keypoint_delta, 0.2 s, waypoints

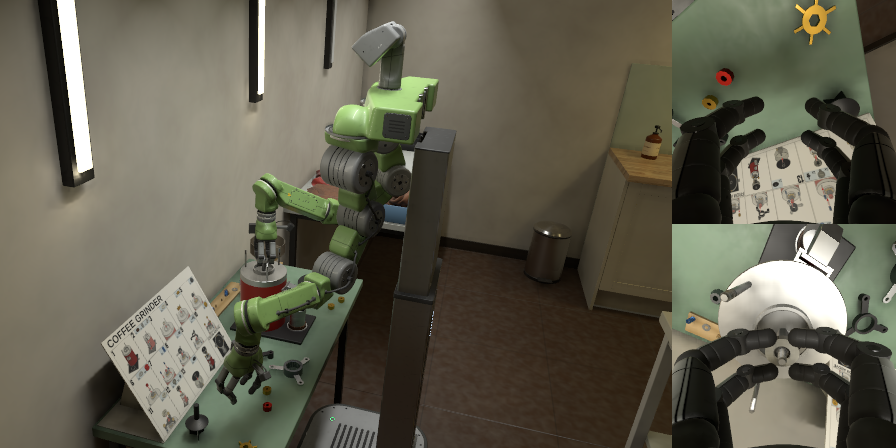R -179 857 1634, -3 100 -1, 26 0 -97, 9, tips 19 -13 130, 18 11 129, -18 11 130, -18 -14 131. L -184 970 1145, -15 98 15, -70 0 -71, 38, tips 19 27 146, 18 -27 147, -18 -27 147, -18 26 147. Base. Camera 1811, 3 40 92, 100 -7 0

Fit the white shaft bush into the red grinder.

R500507500502499492498499508t499502498i500497499m500497498r500506497 L500500500497500497503500503i500500500m500500500r500500500 B500500500
